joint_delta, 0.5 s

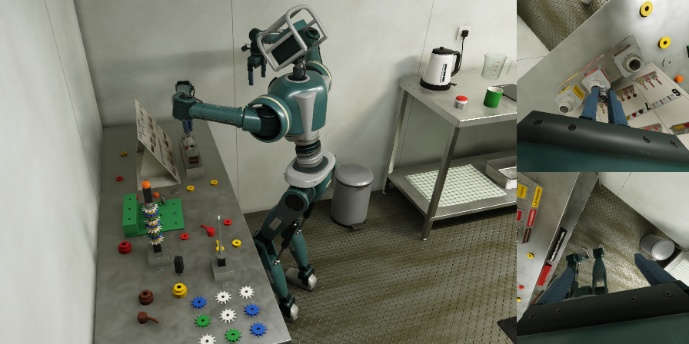R joints 129 59 -102 121 -62 98 -118, 345 -233 353, 0 0 -100, 0 -100 0, 110. L joints 99 27 -104 84 -81 81 53, 517 120 192, 0 0 -100, 4 100 0, 18. Torso joints 428. Base. Camera -648 1525 1157, 41 -72 -56, -87 -49 0

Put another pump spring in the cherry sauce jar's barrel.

R500499500500500500501500 L489468502457500498490491
